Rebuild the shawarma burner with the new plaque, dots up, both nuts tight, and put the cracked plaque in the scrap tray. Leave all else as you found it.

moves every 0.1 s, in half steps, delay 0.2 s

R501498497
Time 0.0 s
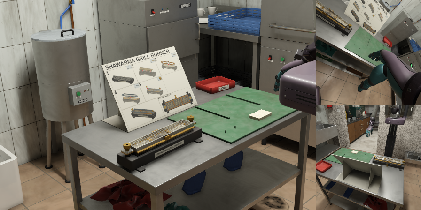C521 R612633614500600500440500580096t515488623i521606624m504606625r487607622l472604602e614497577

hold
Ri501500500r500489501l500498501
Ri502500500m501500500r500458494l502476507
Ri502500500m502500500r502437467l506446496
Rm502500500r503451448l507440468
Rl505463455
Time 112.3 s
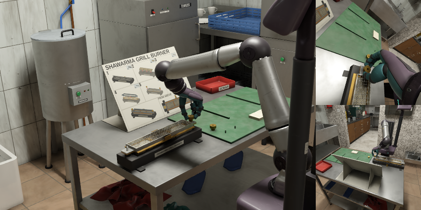C521 R525665645500600500584500554018t515530624i524562625m506564625r490540563l479539557e573588583

R501498497502356499500r500500497l500500498
R501498497503362501500l500500498
R503498497503372501500r500501498l500501498
R503498497503384501500
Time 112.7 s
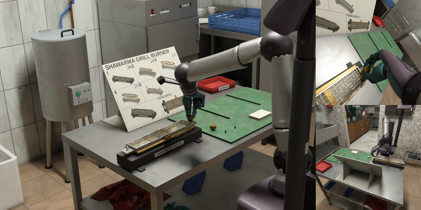C521 R525665644500600499524501597018t515529624i524561625m506563625r490540559l479539554e586580570

R502498499503396501500
R502498499503406501500r500501499l500501499e535498496
R503498501501410502500
R503498501501410502500
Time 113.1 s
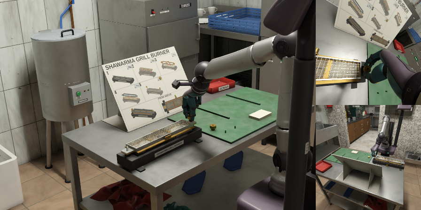C521 R525665644501600499463501593018t515530624i524562625m506564625r490541558l479540552e594578562

R503498501501410504500r499501499l500501499
R503498501501398504500
R501498502499382504500e583542617
R500496500499366503500
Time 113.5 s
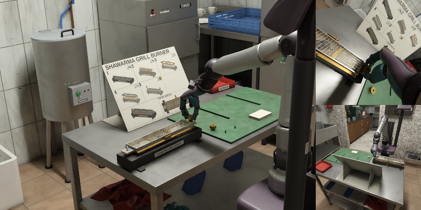C521 R525665644501600500425501566018t515530624i524562625m506563625r490542556l478542551e599579566

R501496502499358504500
R503496501499354504500t501514496i498494498m500495498r500501500
R503496501499354504500
R503496501499354503500
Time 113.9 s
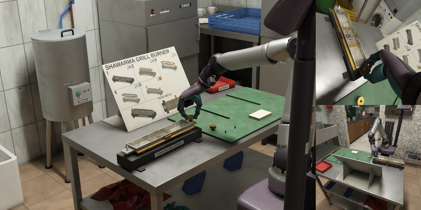C521 R525665644501600500400501503018t515529624i524561625m506562625r490542556l478542551e611586584

R501498502498354501500
R501498502498384501500
R500500500497426499500
hold
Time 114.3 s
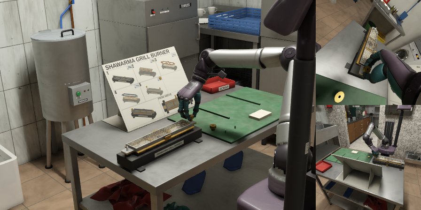C521 R525664644499600501426500433018t515529624i523562625m506563625r490543556l478542551e612601608

hold
hold
hold
hold
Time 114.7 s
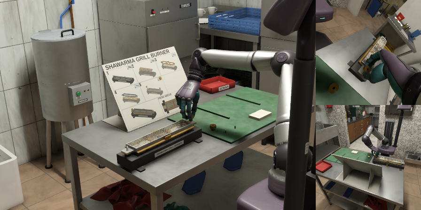C521 R525664644499600500443500418018t515529624i523562625m506563625r490543556l478542551e607608615

R502496499
R501492497
R499488498
R499484498t499513496
R499486498t499509497i499495499m500497499
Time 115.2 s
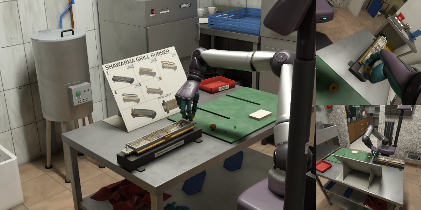C521 R525664644500600500443500418018t515529624i523562625m506563625r490543556l478542551e606608615

hold
hold
hold
R507474502500508500500
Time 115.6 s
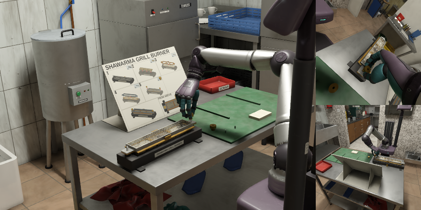C521 R525662644500600500443500418019t514529624i523562625m506564625r490543556l478542551e606607615

R513454506500516500500
R523448511502530499500
R531458514502540499500
R536472517500548500500
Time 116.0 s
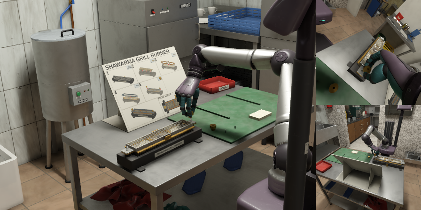C521 R525660645500600500441500419019t513529624i523562626m506564625r490543556l478542551e607606614

R539482520500552500500
R539488520500552500500
R539492520500552500500
R539494520500552500500e538470452
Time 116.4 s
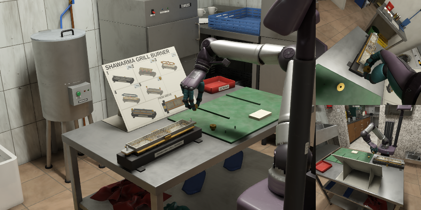C521 R530654647500600500424500435019t513529624i523562626m506564625r490543556l478542551e612601607

R539496520500554500500t502509498m500495498e535470449
R539498520500554500500
R539498520501554502500
R539498520501554502500
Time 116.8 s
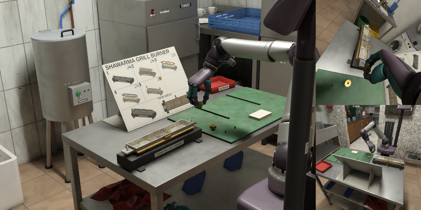C521 R536653651500600500409500458019t513529624i523562626m506564625r490543556l478542551e618596600

R541498519500554500500
R538498518500554500500
R538498518502552499500
R538500518502552499500
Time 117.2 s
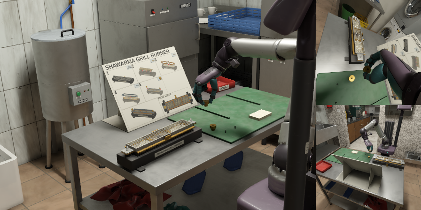C521 R542653654500600500401500486019t514529624i523562626m506564625r490543556l478542551e621591591

R539502520502552499500
R539504520500554500500
R539506520500554500500
R539510520500554500500
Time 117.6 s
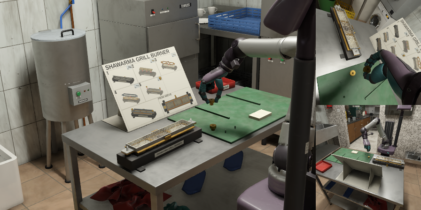C521 R548654657500600500401500514019t514529624i523562626m506564625r490543556l478542551e620587582

R541516519500554500500
R541528519502552499500
R538544518502552499500
R533572516502544499500
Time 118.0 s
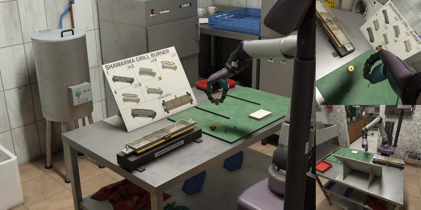C521 R553655660500600500409500542019t514529624i523562626m506564625r490543556l478542551e617583575

R526596512500534500500
R515602507501522502500t502511497i499494498m500495498
R510594503t502513497m500494498
R504572499t502514496i499493498
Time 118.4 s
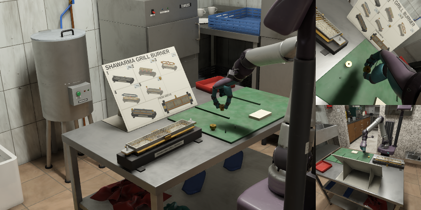C521 R559665663500600500422500563019t514529624i523562626m506564625r490543556l478542551e614582573

R501552497t501510497i499495498m500495498
R501530497t500503499i500498499m500498499
Rt500498500i500501500m500501500
Rt500497500i500503500m500503500
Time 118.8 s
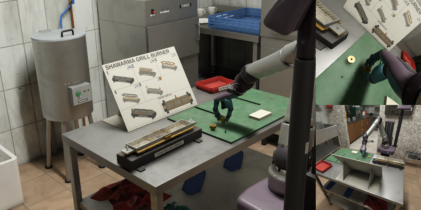C521 R560678664499600500426500567018t515530624i524562625m506564625r490543556l478542551e616584578

Rt500495500i500505500m500505500
hold
Rt500499500i500505500m500503500r500499502l500499501
Rt501500500r500497503l501498503
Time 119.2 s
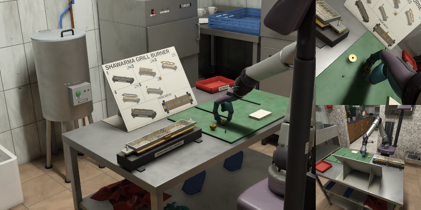C521 R560680664500600500426500567025t514526624i524565625m506567625r490543556l478542551e617585579

Rr500498506l501498506
Rr500500504l500500504
Rr500500503l500500502
Rr500500502l500500502
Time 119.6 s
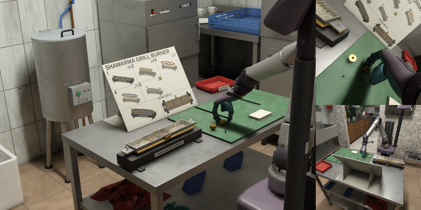C521 R560680664500600500426500567031t515524624i524570625m506570625r490540560l478540554e617585579

Rt500500501r500500502
Rr500500502
Rr500500502l501500501
R500494500t500494500i500506500m500506500
R500470500t500482500i500518500m500518500r500500501
R499440498t500473500i500526500m500527500l500499501
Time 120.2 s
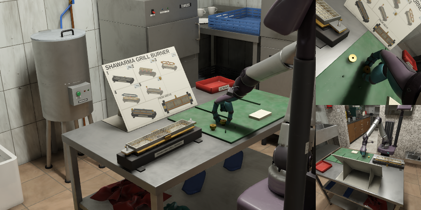C521 R560680664500600500426500567031t515524625i524570625m506570625r490541565l478540558e617584579

R494406494i500520500
R484386485
R460390466500502500500
R432408448
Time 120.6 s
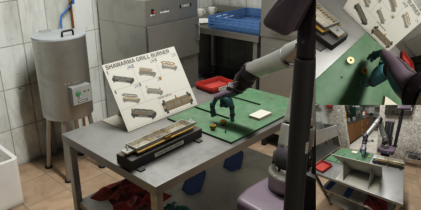C521 R559673664500600500426499567081t515499625i524595626m506595626r490541566l479539559e615583575

R409438431499504498500
R395466421
R388486415498504501500
R388494413500504500500
